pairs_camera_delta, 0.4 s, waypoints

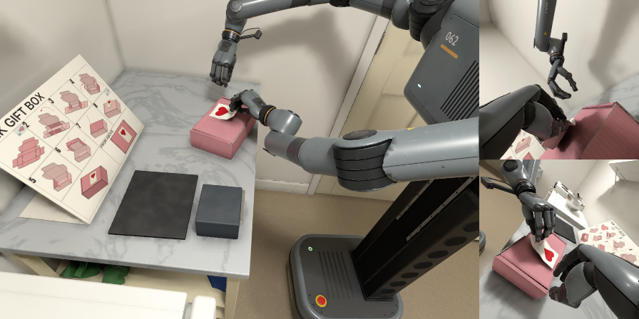R -52 -295 988, -9 69 72, -40 64 -66, 20, tips 17 29 124, 25 64 125, 6 65 125, -14 66 121. L -2 -180 920, -58 13 81, 37 92 13, 0, tips 17 -41 123, 24 -53 124, 6 -52 124, -13 -49 120. Base. Camera 646, 6 -70 -71

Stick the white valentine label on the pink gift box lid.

R: position x=-1 y=+25 z=-10 rotation rx=+0.0 ry=-0.2 rz=-0.3 grip=+1 thumb thumb_x=-1 thumb_y=+0 thumb_z=+0 index index_x=+0 index_y=+0 index_z=+0 middle middle_x=+0 middle_y=+0 middle_z=+0 ring ring_x=+0 ring_y=+0 ring_z=+0 | L: position x=+1 y=-1 z=+0 rotation rx=+0.0 ry=+0.0 rz=-0.1 thumb thumb_x=+1 thumb_y=-5 thumb_z=-2 index index_x=+0 index_y=+4 index_z=-2 middle middle_x=+0 middle_y=+1 middle_z=-1 ring ring_x=+0 ring_y=+0 ring_z=+1 | base forward=+0 left=+0 turn_left=+0.0
